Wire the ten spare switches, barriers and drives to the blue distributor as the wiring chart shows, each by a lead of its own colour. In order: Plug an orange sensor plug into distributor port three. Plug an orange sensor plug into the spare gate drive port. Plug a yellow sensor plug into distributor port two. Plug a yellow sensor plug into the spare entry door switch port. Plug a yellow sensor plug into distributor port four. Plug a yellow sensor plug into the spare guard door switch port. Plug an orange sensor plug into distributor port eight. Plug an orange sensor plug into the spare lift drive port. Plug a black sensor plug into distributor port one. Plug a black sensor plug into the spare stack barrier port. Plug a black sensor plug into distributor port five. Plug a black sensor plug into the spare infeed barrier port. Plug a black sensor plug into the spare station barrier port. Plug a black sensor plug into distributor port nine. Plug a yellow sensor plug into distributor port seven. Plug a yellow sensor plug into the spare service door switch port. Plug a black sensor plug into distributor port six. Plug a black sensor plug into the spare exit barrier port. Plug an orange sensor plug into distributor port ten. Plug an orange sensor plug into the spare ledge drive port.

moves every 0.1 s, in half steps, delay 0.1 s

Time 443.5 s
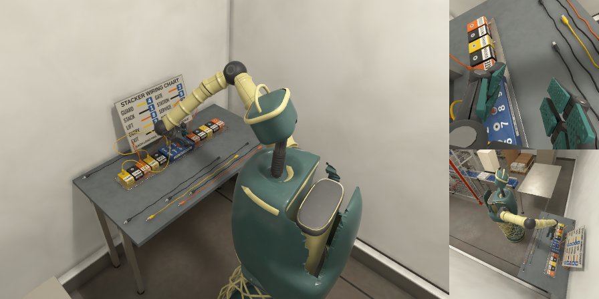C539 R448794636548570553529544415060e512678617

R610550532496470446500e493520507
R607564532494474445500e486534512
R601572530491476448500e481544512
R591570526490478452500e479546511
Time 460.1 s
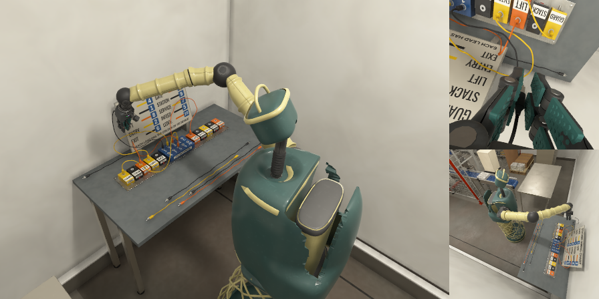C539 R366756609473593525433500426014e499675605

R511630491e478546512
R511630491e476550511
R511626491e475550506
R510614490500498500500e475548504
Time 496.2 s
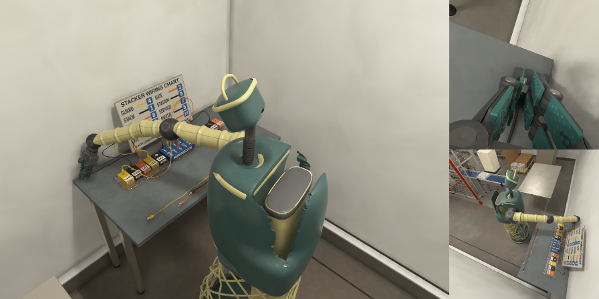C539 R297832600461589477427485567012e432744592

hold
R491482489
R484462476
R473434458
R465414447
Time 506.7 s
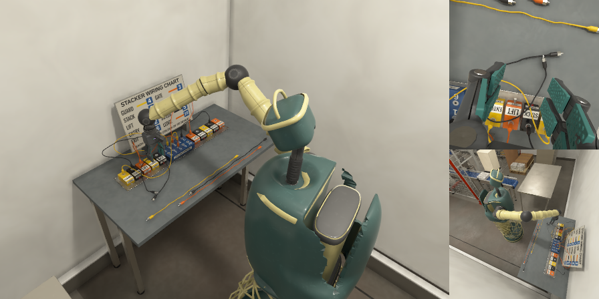C539 R409785584511599493428503431060e511677598

R485616461478462474500e416620481
R486604465481466477500e424614475
R489586471484470479500
R494562478487478485500
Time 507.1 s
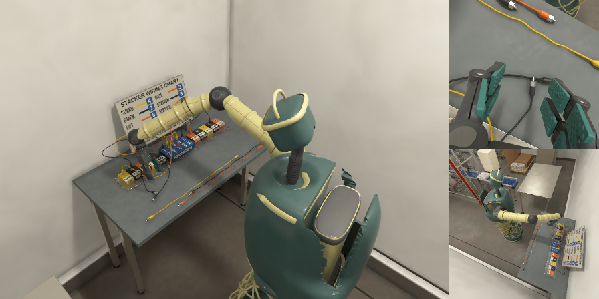C539 R406810576535592483451502413060e493703595

R495540485493486490500
R498518493
hold
R501500501500500500500
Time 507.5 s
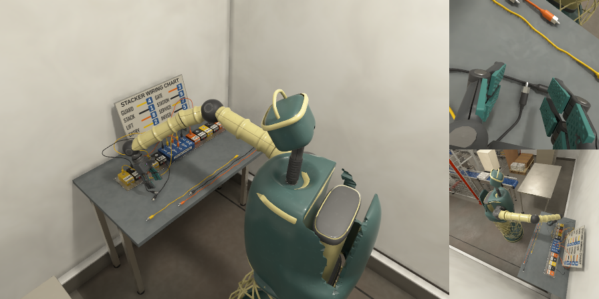C539 R405820573544588482462500407060e486714590

hold
R500500500
hold
hold
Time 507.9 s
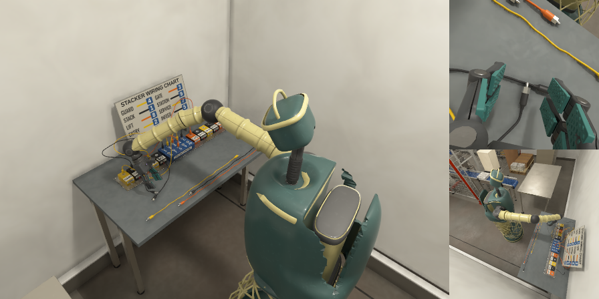C539 R405820573545588482462500407060e486715590

R501498499
hold
hold
R497510494498498496464
R494524492497496492500
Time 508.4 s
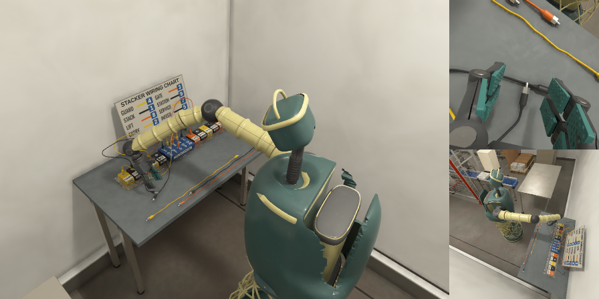C539 R405820573544588482462500407060e486714590

R493536487497496489500
R493540487497494489500
R495534490497496492500
R500528494e490534493
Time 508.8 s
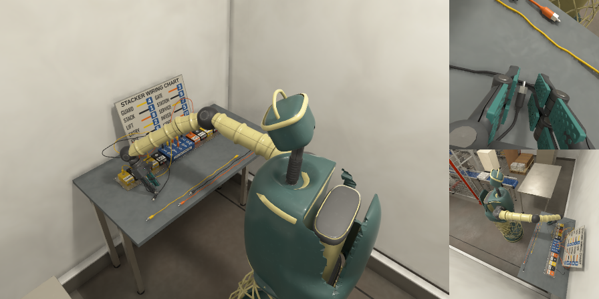C539 R404825571551584481465500406024e480723584

R500524500
R500522500
hold
R500504497
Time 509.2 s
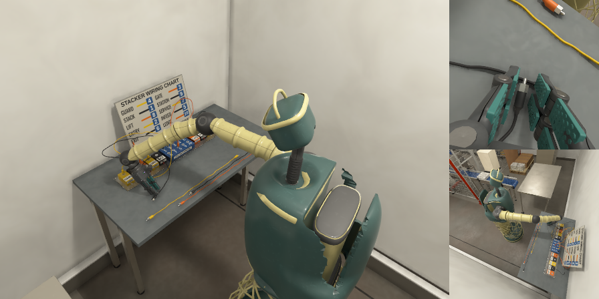C539 R403832571553583480466500406024e479729583

R501500499500498500476
hold
R500500500500500500500
hold
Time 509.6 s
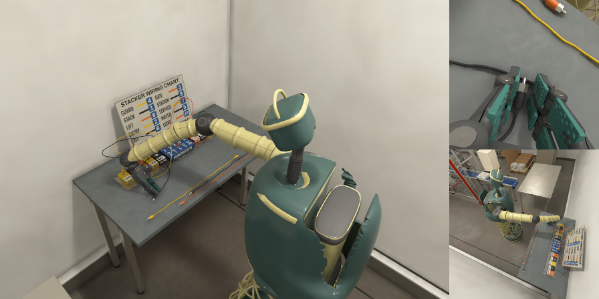C539 R403833570553582481467500406014e479729583

hold
hold
hold
hold
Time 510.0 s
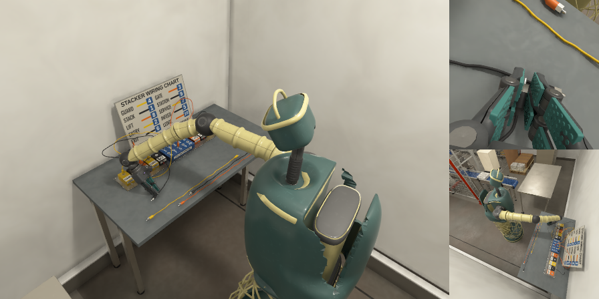C539 R403833570553583481466500406012e479729583

R500500500
hold
hold
R501482499
R501460499
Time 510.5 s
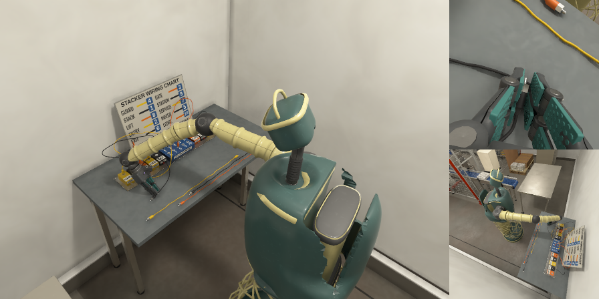C539 R403833570553582481466500406012e479729583

R503430497
R504408496e522438515
R510390498e525428518
R516380504499496499500e529422516
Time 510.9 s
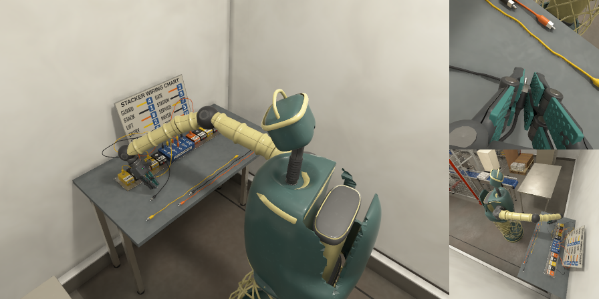C539 R404819570553583481467500406012e481719585

R526378516500490500500e539416520
R539386531500486500500e547418526
R555396547497480500500e559422534
R565408559497474500500e566426538
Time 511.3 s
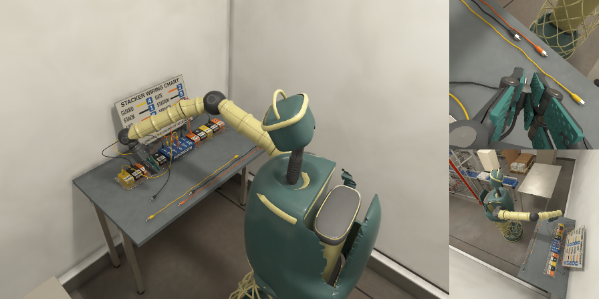C539 R410793573553583485473500404012e490700590

R571416564499472501500e570432539
R573420566499470501500e577436537
R576424569500468500500e580444537
R579432574500468500500e585450539
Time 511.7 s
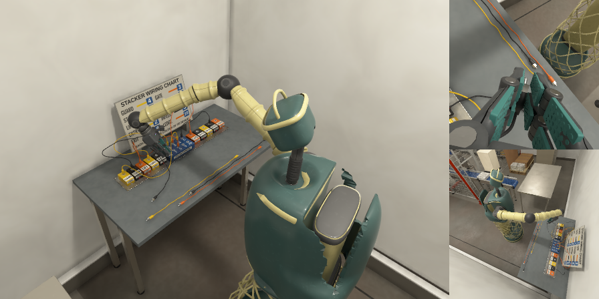C539 R425775587553585495494498400012e507684599

R580446581499468501500e589458540
R583460587499468501500e593468541
R588480591499470501500e595482545
R586500592499470501500e595494545
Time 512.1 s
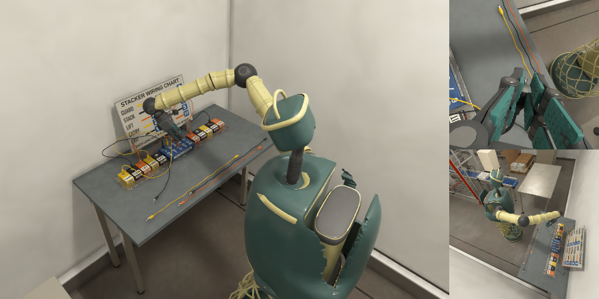C539 R442762605551586507518498402012e527675608

R582520594501472501500e588506544
R579536591501476501500e583514543
R575550587499478501500e578522540
R572560587499478501500e572530538
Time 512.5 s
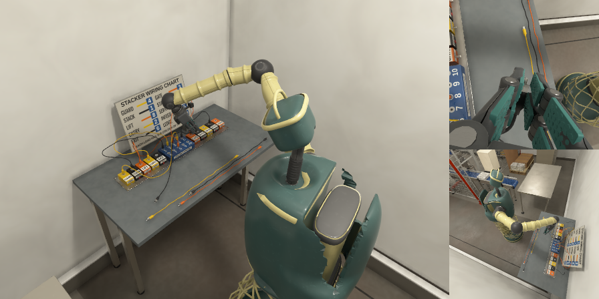C539 R458765623547587516536498407012e547676618

R570562586501478501500e570534536
R570562583501480501500e570534533
R569562581500480503500e569536529
R569564581500480503500e570538528
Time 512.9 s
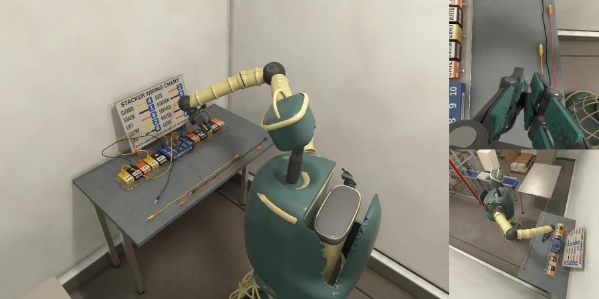C539 R476779644542587524552498414012e562683626

R570564583501480501500e570538525
R570564583501480501500e569538521
R570564583500480503500e568540518
R566564582500480503500e564542517
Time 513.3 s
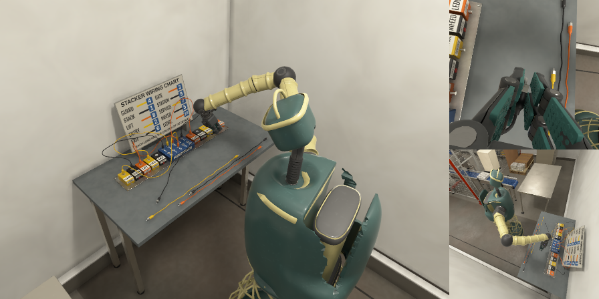C539 R491794663537588529564499423012e577691632

R560576573500482503500e549544516
R554590562501486501500e532546513
R542600545e510548512
R528598532e495546511
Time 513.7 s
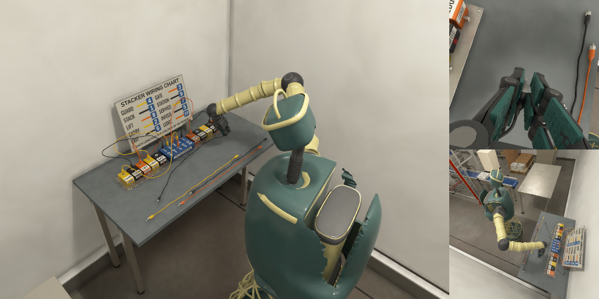C539 R504811679532589533573499432012e587701635

R519582521501498501500
R513560512
R507542504
R501530499
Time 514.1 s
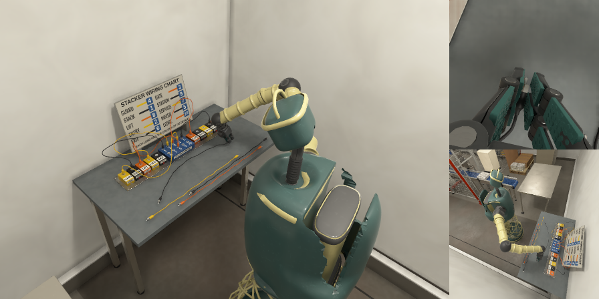C539 R509829685531589534574500433012e585709637

R499514499500500500500
R499504499
hold
hold
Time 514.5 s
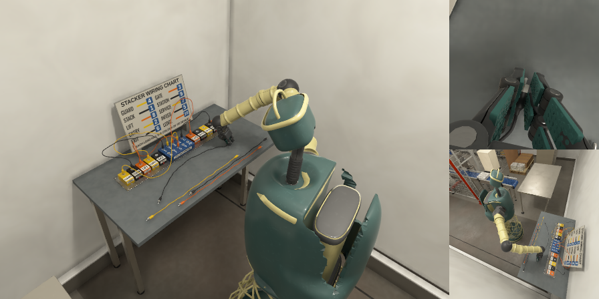C539 R509833685531589534574500433012e583710637

R499500499
R499498499500500500510
R499496499500500500509
hold
hold
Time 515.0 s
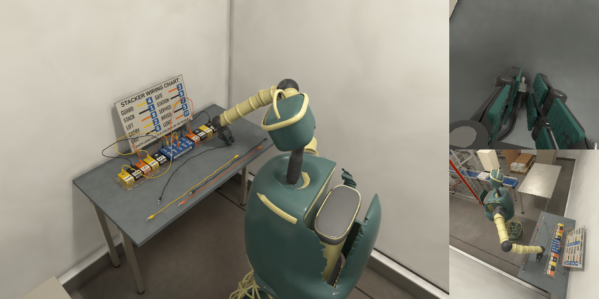C539 R509833685531589534574500433022e583710637

R500496500
R500482500505500494500e499494499
R500466500512500490539e487484496
R496454499522500480500e457474493
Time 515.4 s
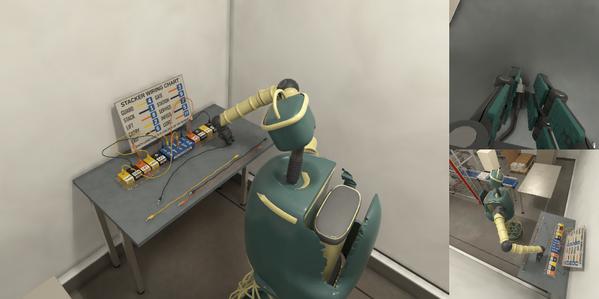C539 R509832685532588536574500433021e583710637

R491450497530500471500
R484460496539500465500
R483474498541500462500e376488480
R483484498540500463500e381504478
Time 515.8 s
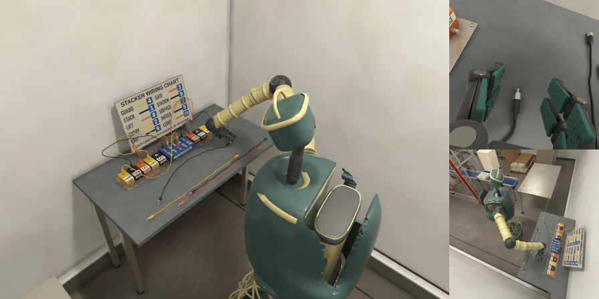C539 R508823685548570553574500433060e569703634

R484488496536500468500e395512478
R490490496526500475500
R493492496518502484500
hold
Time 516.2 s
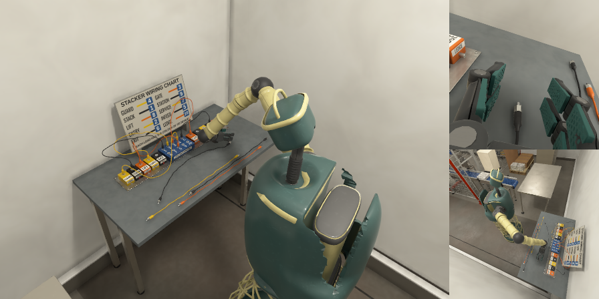C539 R505820685561542567574500433060e547705630

R499500499503500497500
hold
R499498499
hold
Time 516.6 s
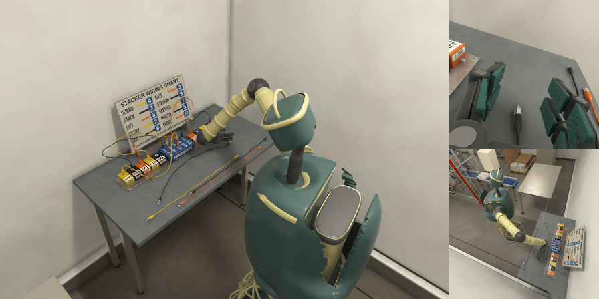C539 R505820685562537569574500433060e544706629

R500498497
hold
R500498497
hold
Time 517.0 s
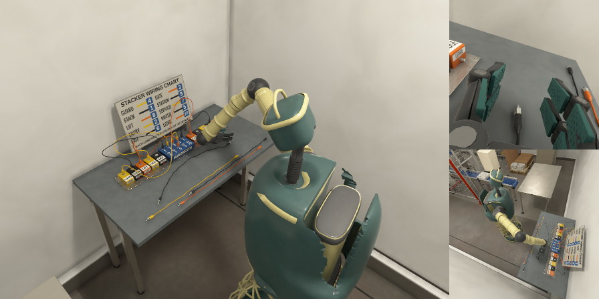C539 R505820685562537569574500433060e544706629

hold
hold
R503510497500496500462
R504522493500490500500
R507534490500484500500e504512504
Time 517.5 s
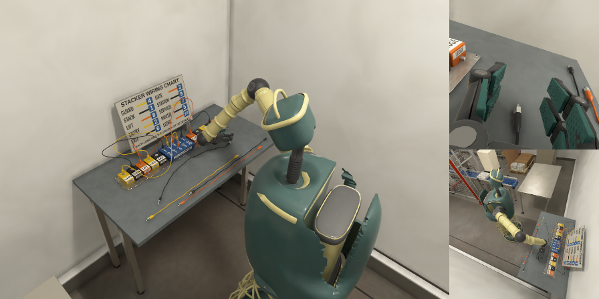C539 R505821684561538570575500434052e544706629

R508542488500482500500e506518505
R507542493500486500500e497518503
R504532496500492500500e493518502
R500526497e496514502
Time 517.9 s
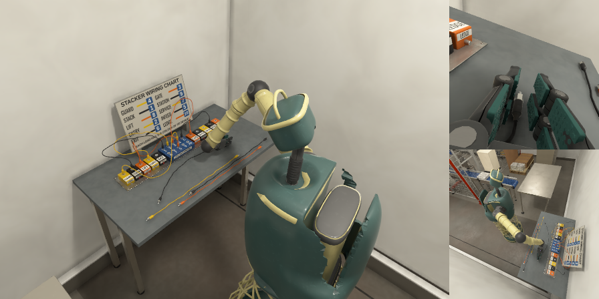C539 R506830683553537576582500443022e544709630

R500520497e496514502
R500510497
hold
R500500500
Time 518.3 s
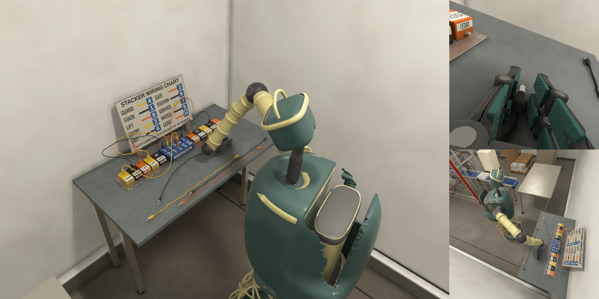C539 R507834682552537577582500443022e542712630

R500500500500500500490
R500500500500500500490
R500500500500500500490
R500500500500500500493
R500500500500500500493
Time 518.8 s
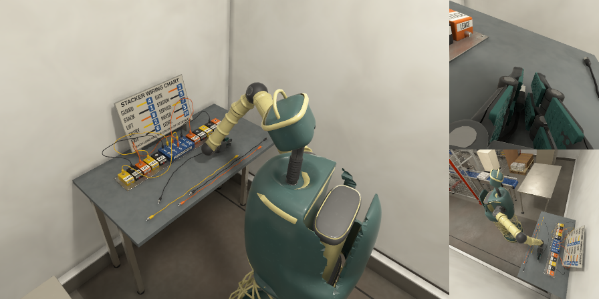C539 R506834682552537577582500443014e542712630

R500500500500500500493
hold
hold
R494484492
R487466482499500501500
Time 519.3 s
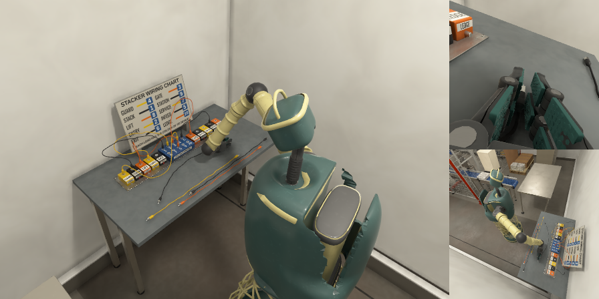C539 R506833682552537577582500443014e542712630

R477440472499502504500e511458494
R471424470497506509500e518454495
R463422484494516521500e538454500
R459432503490526537500e554466507
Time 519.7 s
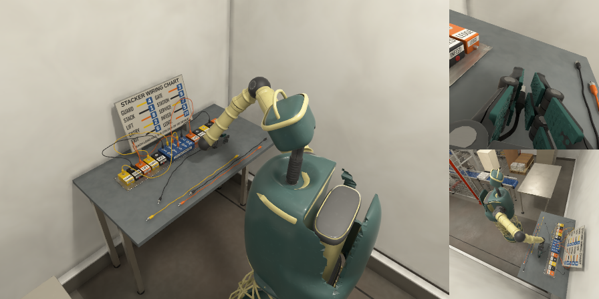C539 R501820677552542574581504441014e545703629

R459446517487532546500e558480511
R463458525487532548500e558494514
R463462528487530548500e558500514
R463462528487530548500e556500511
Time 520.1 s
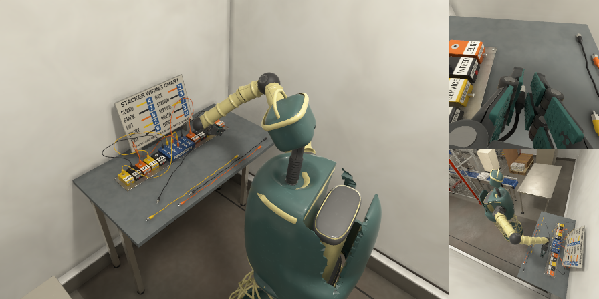C539 R493810680551563559563520425014e557699631

R463462525487530548500e553504511
R463464525489530547500e551508510
R463464528490530548500e548512510
R463462528489530550500
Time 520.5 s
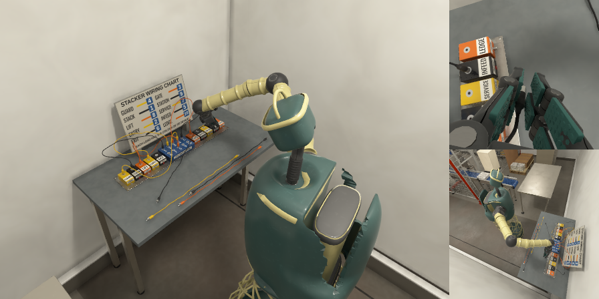C539 R483800687533586540531530410014e567699633

R463462528487530548500
R461462527487530548500
R461464527490530548500
R461468527490532548500
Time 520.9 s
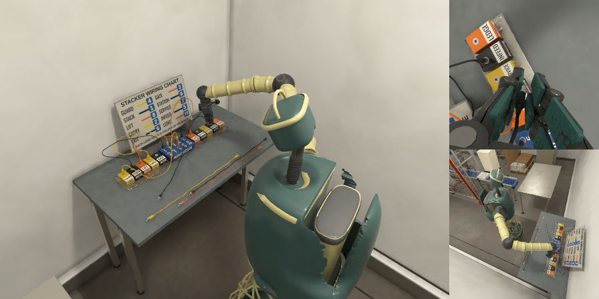C539 R475792693507596526498526403014e576702635

R463480528489534547500e536530509
R461496527490536546500
R463526528493540540500
R465550525495544534500
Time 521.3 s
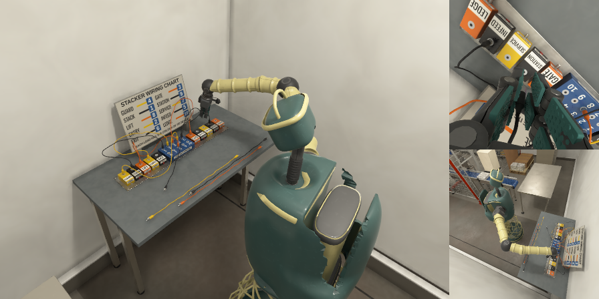C539 R466789699481596519465512407014e583707637

R471572519498544526500
R478580515498538517500e476532505
R483564509499528510500e477528503
R490544505500520506500
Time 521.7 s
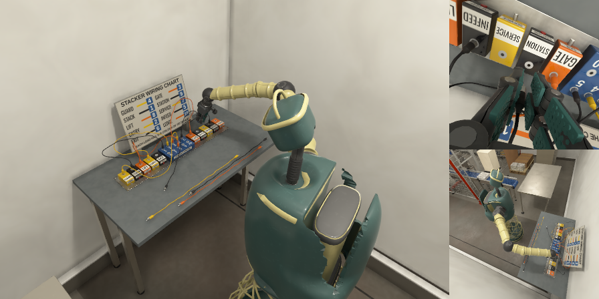C539 R460804704472593523438501422014e579713638

R496522502
R499506499501502501500
hold
hold
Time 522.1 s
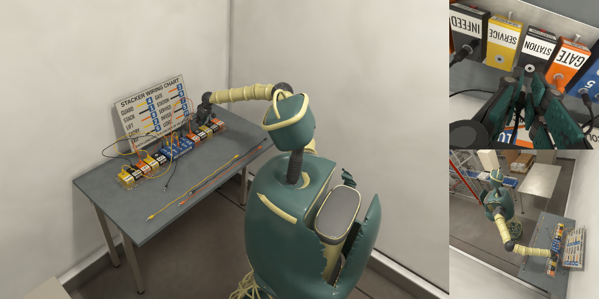C539 R459808704472592526433500426014e577716638

hold
hold
R493520493
R487540490
R488546492
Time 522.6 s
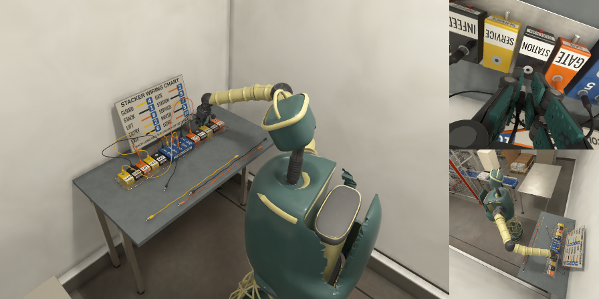C539 R458812704472592525433500426014e576716638

R496538496
R501526499
R501514499
R500508497499500499500
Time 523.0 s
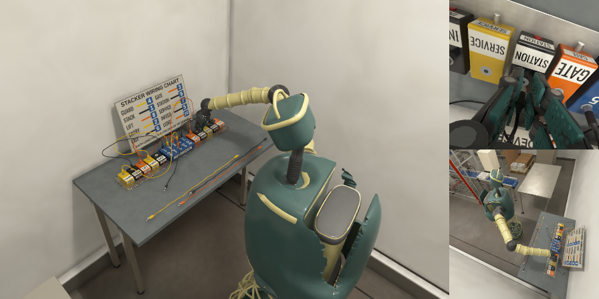C539 R458820703472592525433500426014e572719638

R500506497496500496500
R500504497493500490500e484512499
R501502496488500486500
R501502496484500482500
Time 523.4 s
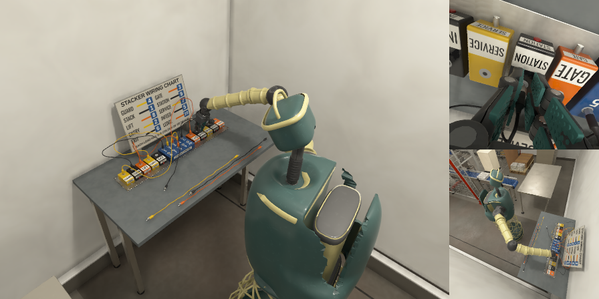C539 R458820703476594522433500426014e570721638

R501502496482500481500
R501508496
R503514497496500496500
R504514498497500497500
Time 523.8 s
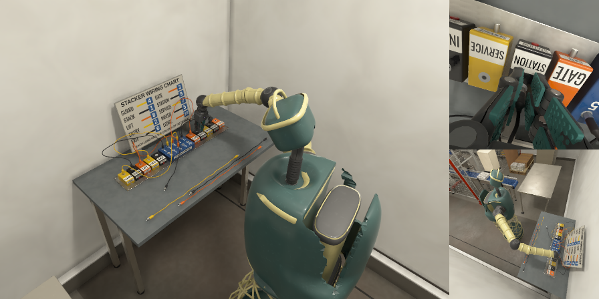C539 R458820703484598514433500426014e563722637

R500516500
R499520501
R500522500
R501522501
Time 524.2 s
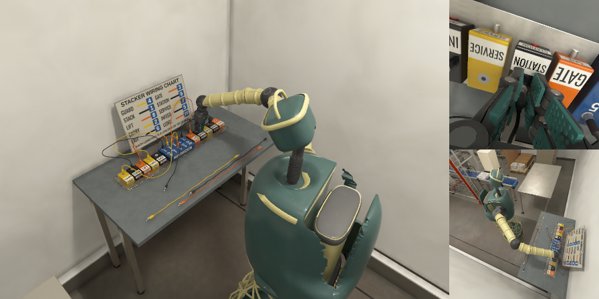C539 R458821703485598514433500426014e562723637

hold
hold
R500508500
R500502500497500497510
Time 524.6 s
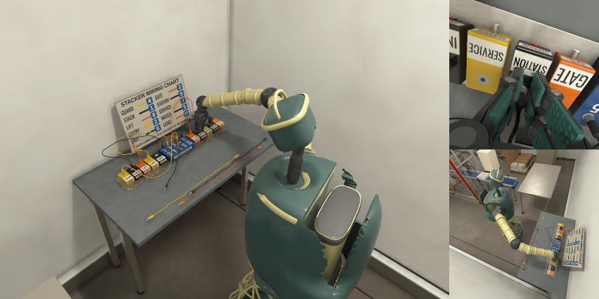C539 R458822703485598514433500426013e562723637

R501500499499500499507
hold
R500494497
R499492499
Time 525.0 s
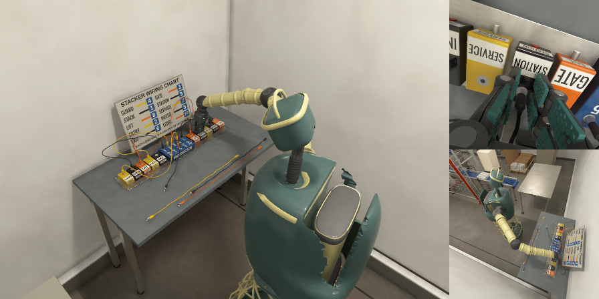C539 R458822703485598513433500426021e562723637

R500478497
R501458496
R505430491499500499500e520470499
R504412479494502497539e521464498
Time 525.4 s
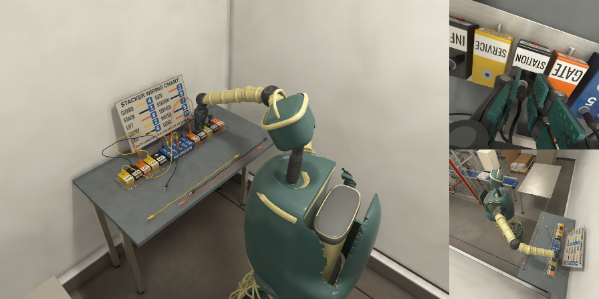C539 R458816703485598513433500426021e563720637

R491416445483508492500e500464494
R475434410470514485500e470474491
R463458385461516480500e449484487
R458476372455518477500e436498486
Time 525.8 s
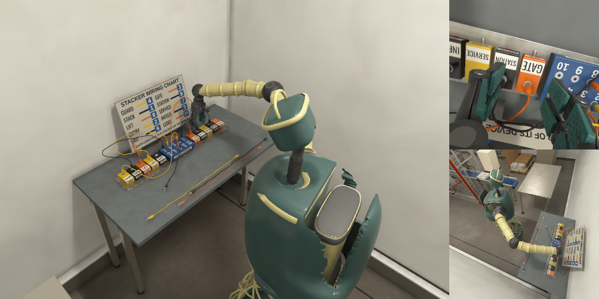C539 R455799689493600498428494431060e564713636

R458482370453518477500e433510486
R458482372453518480500
R458484372453520480500
R458484370453520477500e444524486
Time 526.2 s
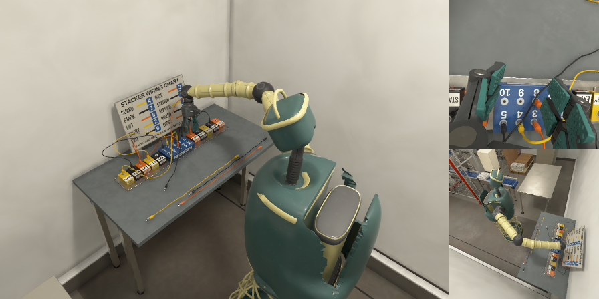C539 R447795661506594465417485446060e551713633

R457490368454520479500e452534490
R457500368454524482500
R458512372456528483500
R460526374457530484500e483548500
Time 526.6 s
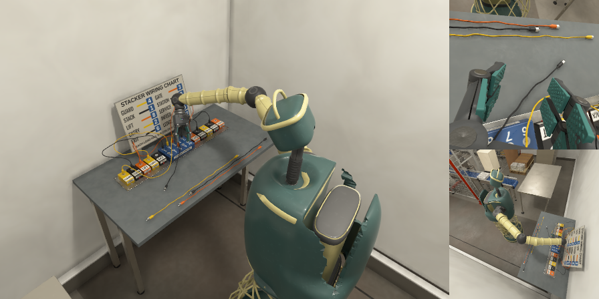C539 R438793633511576435408484466060e542718631

R460542379461534486500e496554504
R461556384464536485500e503560506
R463566388467538488500e513562507
R464570395471540490500
